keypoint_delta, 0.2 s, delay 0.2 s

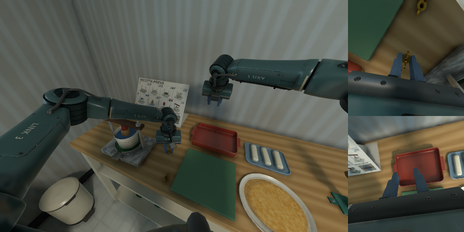R 193 264 500, 18 86 47, 93 1 -37, 34. L -25 470 381, 0 100 1, -100 0 0, 18. Base. Head 10 34. Camera 1395, 0 56 83, 100 0 0

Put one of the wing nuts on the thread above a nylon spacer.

R500500500 L434428497518500497482500502 B500500500
